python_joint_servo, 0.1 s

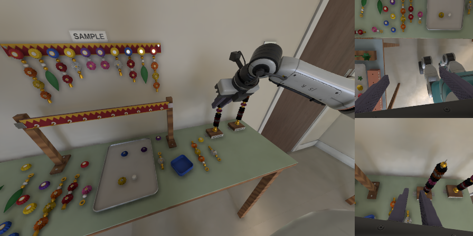R joints 103 80 -80 119 -108 85 -127, 504 -411 265, 61 -16 -78, -26 -97 0, 27. L joints 1 129 44 115 -34 104 -132, 260 267 378, 0 0 -100, 0 -100 0, 128. Torso joints 301. Head -26 33. Camera 150 -38 510, 75 -36 -55, -43 -90 0
right.servo_j([1.798, 1.389, -1.396, 2.072, -1.888, 1.491, -2.224])
right.gripper.move(0.027)
left.servo_j([0.016, 2.244, 0.770, 2.014, -0.601, 1.809, -2.296])
left.gripper.move(0.128)
torso.move(0.301)
head.move(-0.446, 0.583)

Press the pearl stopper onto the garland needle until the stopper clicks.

right.servo_j([1.807, 1.320, -1.476, 2.140, -1.901, 1.468, -2.130])
left.servo_j([0.016, 2.243, 0.769, 2.016, -0.602, 1.806, -2.296])
head.move(-0.443, 0.583)
